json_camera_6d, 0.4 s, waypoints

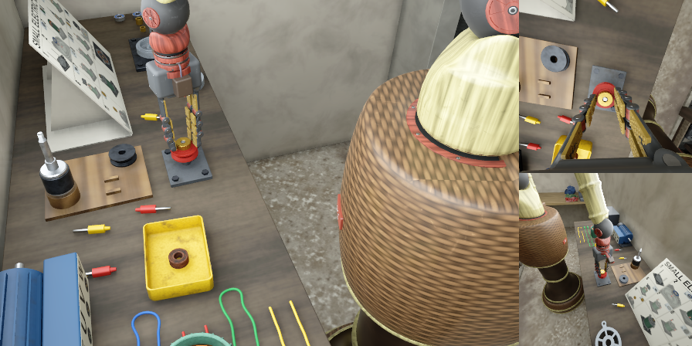R -161 -75 1009, 0 74 67, 85 -35 39, 37. Camera 699, -1 -74 -67
{"arm": {"position": [-0.161, -0.075, 1.009], "rotation": [-0.519, -0.573, 0.634, 0.855, -0.348, 0.385], "gripper": 0.037}}

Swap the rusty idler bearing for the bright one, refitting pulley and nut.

{"arm": {"position": [-0.161, -0.074, 1.010], "rotation": [-0.695, -0.481, 0.535, 0.719, -0.466, 0.515], "gripper": 0.022}}
